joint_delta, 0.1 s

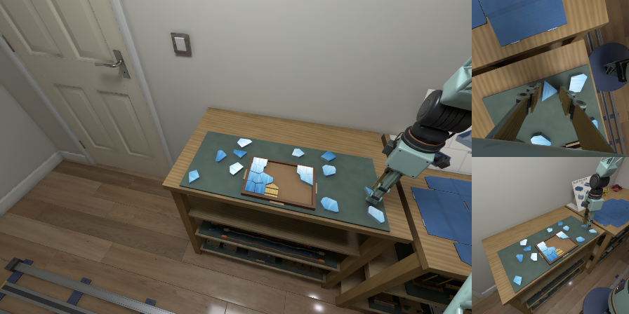R joints 15 31 129 0 20 -79, 585 -147 44, 0 0 -100, -90 44 0, 51. Torso joints 65. Camera 57 230 674, 66 17 -73, 25 -97 0

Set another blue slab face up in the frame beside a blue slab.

R500500500500500500483
